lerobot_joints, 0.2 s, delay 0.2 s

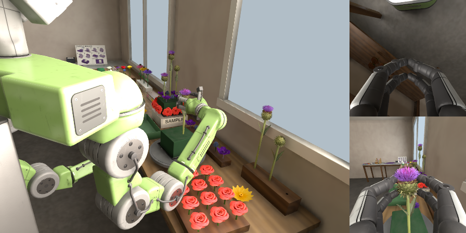R joints 17 5 50 74 95 -82 65, 671 -144 1198, 70 71 0, 71 -70 0, 36, tips 18 -26 146, 18 27 146, -18 28 146, -18 -27 146. L joints -15 -21 54 55 37 -93 -51, 466 56 703, 13 -19 -97, 6 98 -19, 0, tips 18 7 146, 18 -6 146, -18 -6 146, -18 7 146. Torso joints 689. Base. Camera -257 -477 1530, 85 35 -40, 40 -92 4
{"right_j1.pos": 16.9, "right_j2.pos": 4.6, "right_j3.pos": 49.5, "right_j4.pos": 74.4, "right_j5.pos": 95.3, "right_j6.pos": -81.6, "right_j7.pos": 65.0, "right_grip.pos": 29, "right_thumb_x.pos": 18.5, "right_thumb_y.pos": -25.8, "right_thumb_z.pos": 146.4, "right_index_x.pos": 18.4, "right_index_y.pos": 26.7, "right_index_z.pos": 146.3, "right_middle_x.pos": -18.4, "right_middle_y.pos": 27.8, "right_middle_z.pos": 146.3, "right_ring_x.pos": -18.4, "right_ring_y.pos": -27.4, "right_ring_z.pos": 146.3, "left_j1.pos": -14.8, "left_j2.pos": -21.4, "left_j3.pos": 54.4, "left_j4.pos": 54.6, "left_j5.pos": 36.7, "left_j6.pos": -92.7, "left_j7.pos": -51.5, "left_grip.pos": 0, "left_thumb_x.pos": 18.2, "left_thumb_y.pos": 7.0, "left_thumb_z.pos": 146.1, "left_index_x.pos": 18.4, "left_index_y.pos": -6.2, "left_index_z.pos": 146.2, "left_middle_x.pos": -18.4, "left_middle_y.pos": -6.3, "left_middle_z.pos": 145.7, "left_ring_x.pos": -18.4, "left_ring_y.pos": 6.6, "left_ring_z.pos": 146.0, "t1.pos": 688.8, "forward.pos": 0.0, "left.pos": 0.0, "turn_left.pos": 0.0}

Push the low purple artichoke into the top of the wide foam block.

{"right_j1.pos": 16.9, "right_j2.pos": 4.1, "right_j3.pos": 49.0, "right_j4.pos": 74.6, "right_j5.pos": 95.2, "right_j6.pos": -80.5, "right_j7.pos": 64.0, "right_grip.pos": 17, "right_thumb_x.pos": 18.5, "right_thumb_y.pos": -17.3, "right_thumb_z.pos": 144.3, "right_index_x.pos": 18.4, "right_index_y.pos": 13.9, "right_index_z.pos": 143.2, "right_middle_x.pos": -18.4, "right_middle_y.pos": 14.9, "right_middle_z.pos": 143.3, "right_ring_x.pos": -18.4, "right_ring_y.pos": -14.9, "right_ring_z.pos": 143.4, "left_j1.pos": -14.8, "left_j2.pos": -21.4, "left_j3.pos": 54.4, "left_j4.pos": 54.6, "left_j5.pos": 36.7, "left_j6.pos": -92.7, "left_j7.pos": -51.5, "left_grip.pos": 0, "left_thumb_x.pos": 18.2, "left_thumb_y.pos": 4.6, "left_thumb_z.pos": 144.8, "left_index_x.pos": 18.4, "left_index_y.pos": -3.0, "left_index_z.pos": 144.9, "left_middle_x.pos": -18.4, "left_middle_y.pos": -2.9, "left_middle_z.pos": 144.1, "left_ring_x.pos": -18.4, "left_ring_y.pos": 2.8, "left_ring_z.pos": 144.3, "t1.pos": 688.8, "forward.pos": 0.0, "left.pos": 0.0, "turn_left.pos": 0.0}
